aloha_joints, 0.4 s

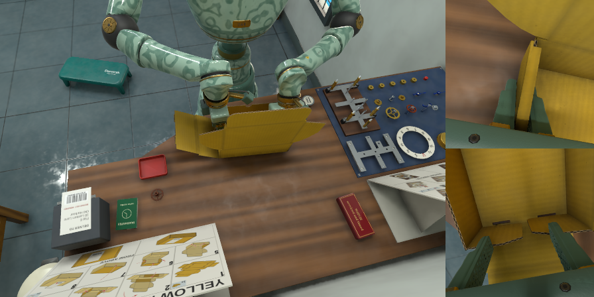R joints 55 25 -68 90 93 -111 0, 456 -112 83, 1 4 -100, 100 6 2, 69. L joints 35 21 -59 92 37 -90 84, 499 108 24, 52 3 -85, 0 -100 -3, 10. Torso joints 431. Base. Camera 867 -164 757, -43 7 -90, 12 99 2
[0.610, 0.359, -1.032, 1.602, 0.645, -1.573, 1.459, 0.10, 0.964, 0.440, -1.180, 1.576, 1.620, -1.937, -0.008, 0.63, 0.431, 0.000, 0.000, 0.000]

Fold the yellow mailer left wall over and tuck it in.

[0.609, 0.357, -1.032, 1.600, 0.632, -1.569, 1.460, 0.07, 0.965, 0.440, -1.180, 1.575, 1.617, -1.934, -0.010, 0.64, 0.431, 0.000, 0.000, 0.000]
